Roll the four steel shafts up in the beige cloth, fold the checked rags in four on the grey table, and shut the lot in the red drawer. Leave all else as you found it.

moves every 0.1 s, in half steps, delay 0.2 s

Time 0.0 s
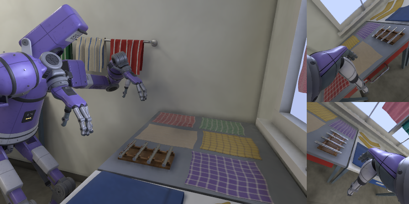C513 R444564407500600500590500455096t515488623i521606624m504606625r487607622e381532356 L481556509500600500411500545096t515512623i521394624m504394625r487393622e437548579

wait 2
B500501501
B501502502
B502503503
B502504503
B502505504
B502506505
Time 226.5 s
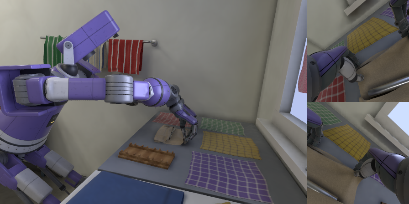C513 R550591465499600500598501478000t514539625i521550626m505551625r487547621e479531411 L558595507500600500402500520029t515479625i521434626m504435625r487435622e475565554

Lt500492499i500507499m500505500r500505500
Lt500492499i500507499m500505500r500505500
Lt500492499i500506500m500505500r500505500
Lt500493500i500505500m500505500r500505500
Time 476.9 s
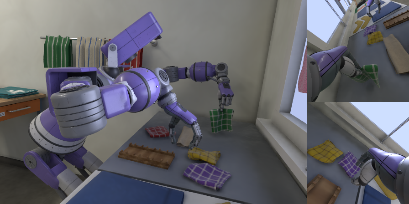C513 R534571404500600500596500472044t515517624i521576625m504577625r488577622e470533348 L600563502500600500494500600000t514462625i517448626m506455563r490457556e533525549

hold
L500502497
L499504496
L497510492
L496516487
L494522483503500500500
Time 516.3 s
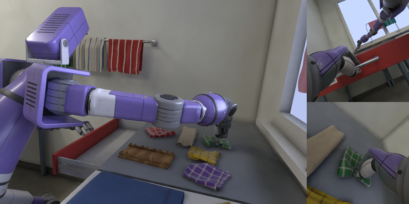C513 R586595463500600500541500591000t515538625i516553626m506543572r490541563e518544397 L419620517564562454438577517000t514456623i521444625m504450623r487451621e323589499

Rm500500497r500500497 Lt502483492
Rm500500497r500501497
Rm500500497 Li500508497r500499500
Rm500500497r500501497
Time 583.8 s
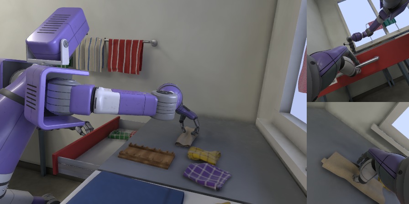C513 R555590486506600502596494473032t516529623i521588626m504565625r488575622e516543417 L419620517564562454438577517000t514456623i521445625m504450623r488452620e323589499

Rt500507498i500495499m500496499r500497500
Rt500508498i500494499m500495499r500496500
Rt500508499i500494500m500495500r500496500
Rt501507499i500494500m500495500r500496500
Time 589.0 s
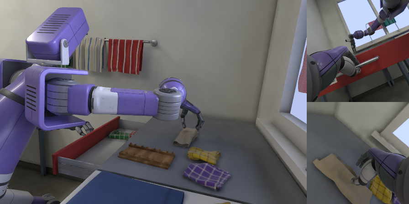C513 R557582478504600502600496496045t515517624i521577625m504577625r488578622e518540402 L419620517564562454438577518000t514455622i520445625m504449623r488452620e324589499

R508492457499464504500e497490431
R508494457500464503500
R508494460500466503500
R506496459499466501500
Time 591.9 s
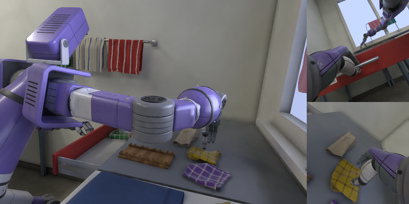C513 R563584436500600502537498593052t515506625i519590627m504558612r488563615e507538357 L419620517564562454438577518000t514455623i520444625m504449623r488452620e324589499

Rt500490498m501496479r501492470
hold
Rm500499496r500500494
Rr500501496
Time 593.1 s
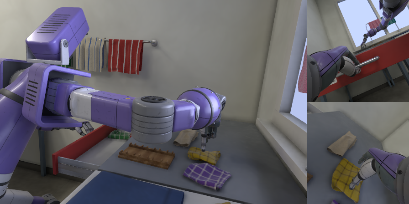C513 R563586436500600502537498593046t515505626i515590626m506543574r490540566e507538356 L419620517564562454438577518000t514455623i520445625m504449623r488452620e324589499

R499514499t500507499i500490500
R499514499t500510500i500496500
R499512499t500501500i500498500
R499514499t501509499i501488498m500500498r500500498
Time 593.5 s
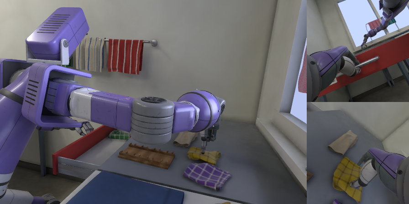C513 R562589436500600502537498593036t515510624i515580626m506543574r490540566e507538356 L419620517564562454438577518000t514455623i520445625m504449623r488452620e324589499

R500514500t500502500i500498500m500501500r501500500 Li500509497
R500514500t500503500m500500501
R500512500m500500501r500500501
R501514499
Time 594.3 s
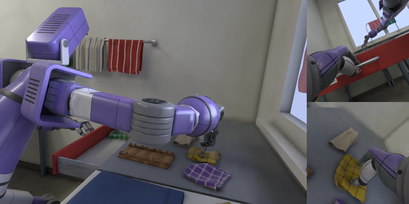C513 R563594436500600502537498593031t515515624i515578626m506544574r490540566e507539356 L419620517564562454438577517000t514455623i521445625m504449623r488452620e324589499

R499514499
hold
R500514500
hold
Rt502501501
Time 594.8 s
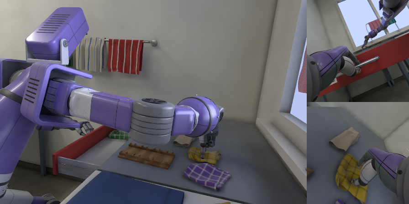C513 R562594436501600501537499593031t514515624i515578626m506544574r490540566e507539357 L419620517564562454438577517000t514455623i521444625m504449623r488452620e324589499

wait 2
Rt501505500i500495500
hold
Rt501505500i500494500
Rt501505500i500494500
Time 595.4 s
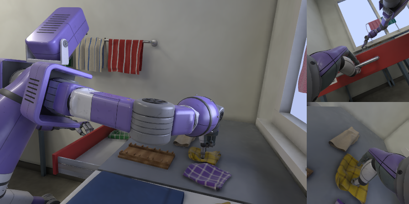C513 R562594436500600501537499593029t514515625i515575626m506544574r490540566e507539357 L419620517564562454438577517000t514455623i521444625m504449623r488452620e324589499

Ri500494500
Rt501505500i500494500
Rt501506500i500494500
Ri500494500
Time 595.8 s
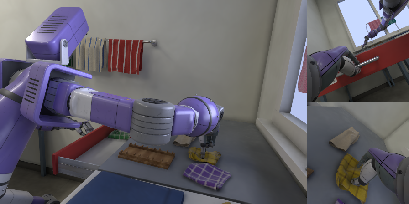C513 R562594435500600501537499593025t514516625i516568626m506544574r490540566e507539357 L419620517564562454438577517000t514455623i521444625m504449623r488452620e324589499

Rt501502500i500493500
R500516500i500493500
Ri501493500
Ri501493500
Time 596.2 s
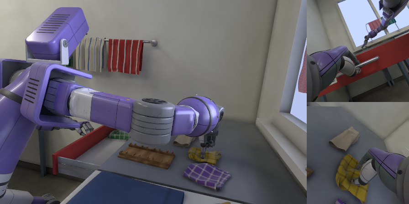C513 R562594435500600501537499593021t514516625i516561626m506544574r490540566e507539357 L419620517564562454438577517000t514455623i521444625m504449623r488452620e324589499

Ri501493499
Ri501492498
Rt501504500i501496499
Rt501514498i501490496m500500499r500500499
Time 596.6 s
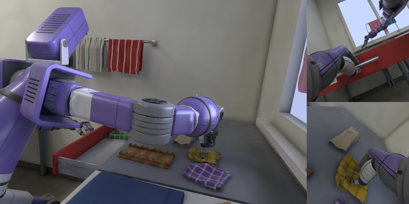C513 R562594436500600501537499593017t514516625i517553626m506544574r490540566e507539357 L419620517564562454438577517000t514455623i521444625m504449623r488452620e324589499

Rt502525495i503481491m500500497r500500497
Rt503533491i505475486
Ri504480489m500500497r500500497
Rm500500497r500500497
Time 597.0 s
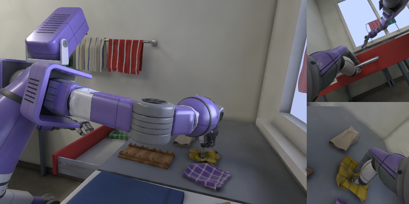C513 R562595435500600501537499593002t515525623i519542622m506544572r490540564e507539357 L419620517564562454438577517000t514455623i521444625m504449623r488452620e324589499

Rt503525492i504481488m500500497
Rt503528491i504480487m500500497r500500497
Rt503529491m500500497
Rm500500497r500501497
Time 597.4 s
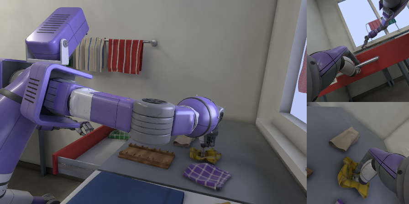C513 R562595436501600502537498593001t515526623i519541622m506544569r490540561e507539357 L419620517564562454438577517000t514455623i521444625m504449623r488452620e324589499

Rt503529490m500500497r500501497
R499512499m500500497
R500510500m500501498r500501498
R500506500m500501498
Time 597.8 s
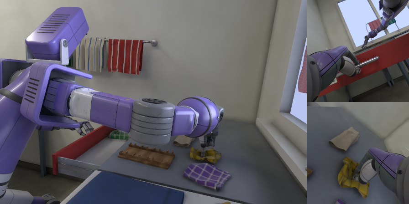C513 R562595436501600502537498593000t514527623i518541622m506544565r490541557e507539357 L419620517564562454438577517000t514455623i521444625m504449623r488452620e324589499

R500502500r500502499
R500496497
R501490499
R500484500500500500500
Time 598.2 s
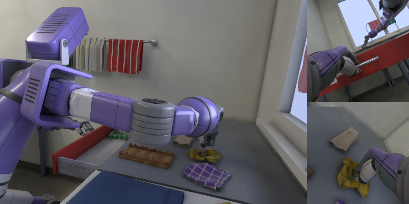C513 R562594436500600501537499593001t514528623i518542622m506545563r490543556e507539356 L419620517564562454438577517000t514455623i521444625m504449623r488452620e324589499

R500480500 Lt500486494i499509496
R500482500t504528490
R500482500
R500482500
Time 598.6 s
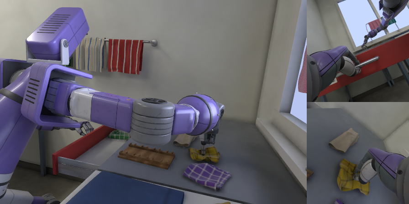C513 R562591435500600501537499593000t514528623i518542622m506545563r490543555e507539356 L419620517564562454438577517000t514455623i521445625m504449623r488452620e324589499

R500480500
R500482500
R500484500
R499488499
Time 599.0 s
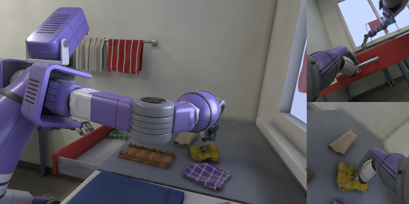C513 R562587436500600501537498593000t514528623i518542622m506545563r490543555e507538356 L419620516564562454438577518000t514455623i521445625m504449623r488452620e324589499

R500492500
R500494500
hold
hold
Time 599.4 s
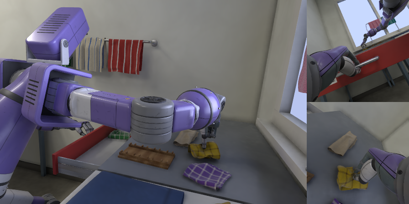C513 R562585436500600501537499593000t514528623i518542622m506545563r490543555e507538356 L419620516564562454438577518000t514455623i521445625m504449623r488452620e324589499

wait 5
R500496500
R500492500
R499488501
R499484501
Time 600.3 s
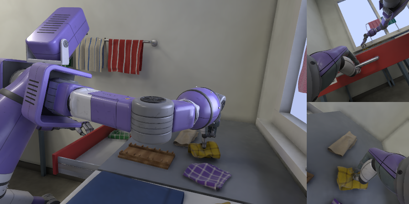C513 R562584436500600501537499593000t514528623i518542622m506545563r490543555e507538356 L419620517564562454438577518000t514455623i521445625m504449623r488452620e324589499

R497480503
R496478501
R496476501
R496474501500498500500
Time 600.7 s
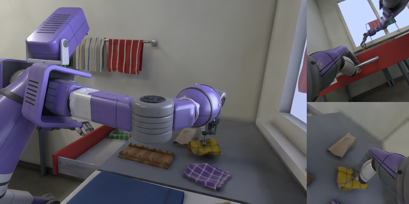C513 R562581436500600501537498593000t514528623i518542622m506545563r490543555e507537356 L419620517564562454438577518000t514455623i521445625m504449623r488452620e324589499

R494476506
R493476507499498501500
R493476507497498500500
R494478506
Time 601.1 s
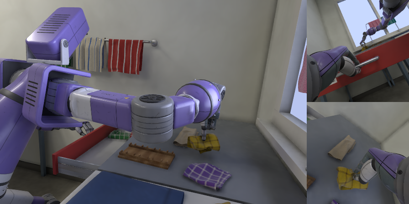C513 R561576437500600501536499593000t514528623i518542622m506545563r490543555e507537357 L419620516564562454438577518000t514455623i521445625m504449623r488452620e324589499

R493480504500496500500
R493484504
R496486504
R497490503
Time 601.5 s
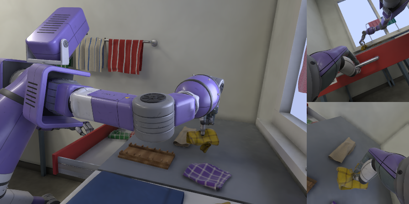C513 R559571438500600501534499594000t514528623i518542622m506545563r490543555e508537358 L419620517564562454438577518000t514455623i521445625m504449623r488452620e324589499

R499494501499500501500
hold
hold
hold
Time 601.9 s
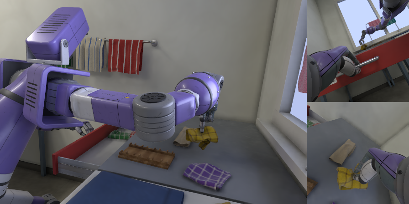C513 R559570438500600500534500594000t514528623i518542622m506545563r490543555e508537359 L419620516564562454438577518000t514455623i521445625m504449623r488452620e324589499

hold
hold
hold
R496500501
R492500506
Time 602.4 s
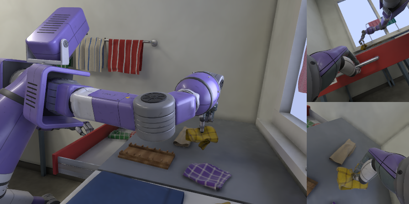C513 R559570438500600500534500594000t514528623i518542622m506545563r490543555e508537359 L419620517564562454438577518000t514455623i521445625m504449623r488452620e324589499

R487500510
R485500513
R479498519500498500500
R473498522
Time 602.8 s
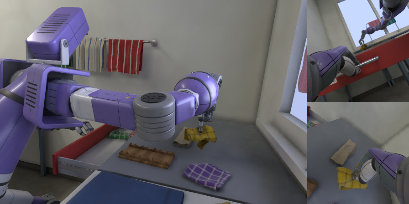C513 R557570440500600500534500594000t514528623i518542622m506545563r490543555e508537359 L419620517564562454438577518000t514455623i521445625m504449623r488452620e324589499

R467498529
R461500532
R457498536
R454498539500498500500
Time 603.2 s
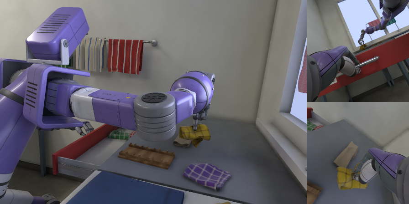C513 R551569445500600500534500594000t514528623i518542622m506545563r490543555e509537360 L419620516564562454438577518000t514455623i521445625m504449623r488452620e324589499

R453498540
R451500542
R450498543
R450498543500498500500
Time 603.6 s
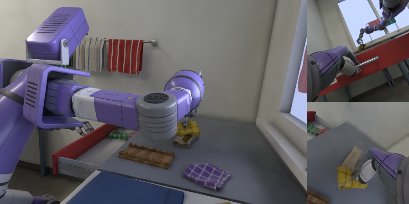C513 R542569453500600500533500594000t514528623i518542622m506545563r490543555e510537363 L419620516564562454438577518000t514455623i521445625m504449623r488452620e324589499

R448498545
R450498543
R448498542e512496528
R448498542501498501500
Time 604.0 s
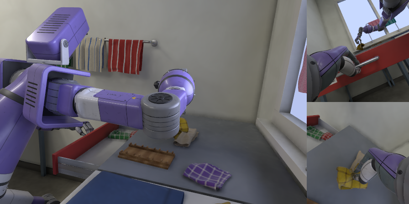C513 R531569462500600500532500595000t514528623i518542622m506545563r490543555e513538369 L419620516564562454438577518000t514455623i521445625m504449623r488452620e324589499

R450498543
R450500543
R451500542
R451500542500498500500
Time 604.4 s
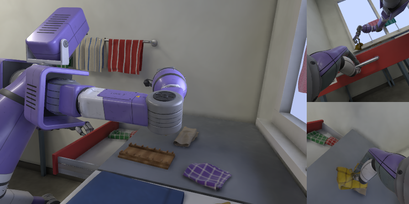C513 R521569471499600500531500595000t514528623i518542622m506545563r490543555e515538376 L419620516564562454438577518000t514455623i521445625m504449623r488452620e324589499

R450500543
R450502546
R451502545
R453502543e505496552
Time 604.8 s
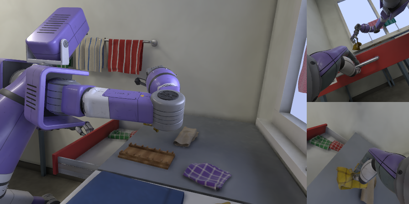C513 R511569480499600500530500595000t514528623i518542622m506545563r490543555e518539387 L419620517564562454438577518000t514455623i521445625m504449623r488452620e324589499

R453502543501498499500
R451504545
R448504545500498500500
R451504545 Lt499486494
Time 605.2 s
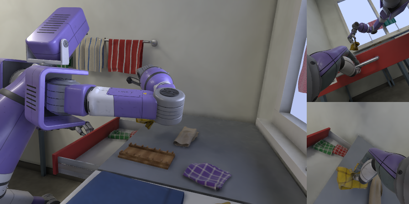C513 R501569490500600500530500595000t514528623i518542622m506545563r490543555e518539398 L419620516564562454438577518000t514455623i521445625m504449623r488452620e324589499

R451504545
R451504545
R453502543500498500500e490494557
R453502543t504528490
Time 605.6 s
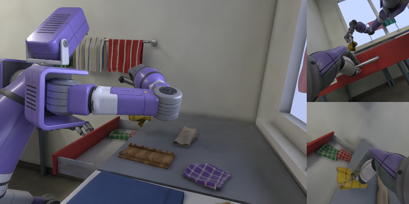C513 R491570499500600500529500596000t514528623i518542622m506545563r490543555e517539411 L419620516564562454438577518000t514455623i521445625m504449623r488452620e324589499

R451504545
R450506546
R454506545501498499500
R453508543
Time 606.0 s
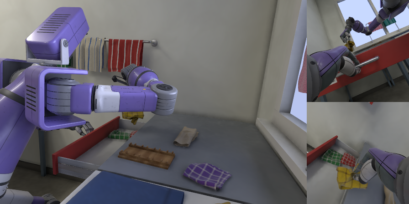C513 R481571508500600500528500596000t514528623i518542622m506545563r490543555e514539424 L419620516564562454438577518000t514455623i521445625m504449623r488452620e324589499

R453514543e475500554
R453522540e475502549
R457530539
R462538533
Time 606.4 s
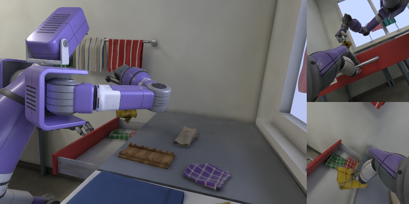C513 R471574517500600500528500596000t514528623i518542622m506545562r490543555e509539435 L419620516564562454438577518000t513455623i521445625m504449623r488452620e323589499

R465546527
R469550523
R472554520
R476558519
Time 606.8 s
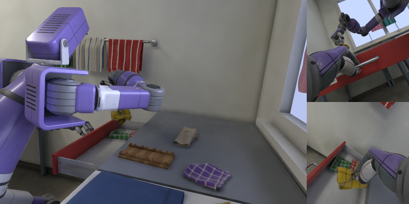C513 R464582524500600500528500596000t514528624i518542622m506545562r490543555e504544442 L419620516564562454438577518000t513455623i521445625m504449623r488452620e324589499

R480552514
R482548513e486522512
R485542510e487518510
R486534509e489516509
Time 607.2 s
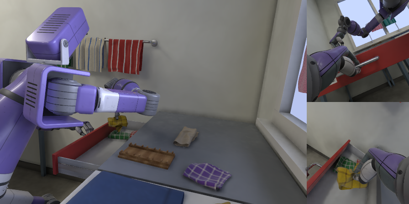C513 R459593528500600500528500596000t514528623i518542622m506545562r490543555e500550446 L419620516564562454438577518000t513455623i521445625m504449623r488452620e324589499

R487528507
R490522507
R496514504
R496510501
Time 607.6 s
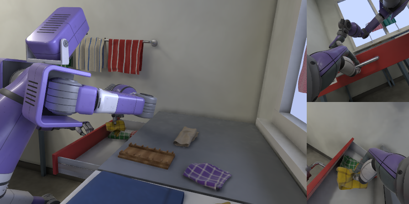C513 R456600530500600500528500596000t514528624i518542622m506545562r490543555e498553448 L419620516564562454438577518000t513455623i521445625m504449623r488452620e324589499

hold
hold
hold
hold
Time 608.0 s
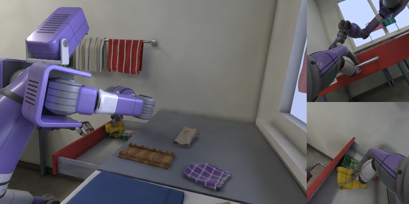C513 R455601530500600500528500596000t514528623i518542622m506545562r490543555e498554448 L419620516564562454438577518000t513455623i521445625m504449623r488452620e324589499

hold
hold
hold
hold
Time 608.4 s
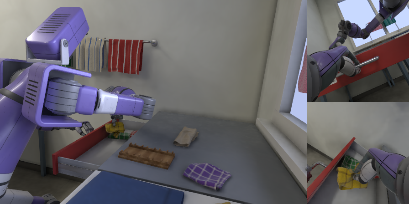C513 R456601530500600500528500596000t514528623i518542622m506545562r490543555e498554448 L419620516564562454438577518000t513455623i521445625m504449623r488452620e324589499

hold
hold
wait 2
Re504476504
Re507450507
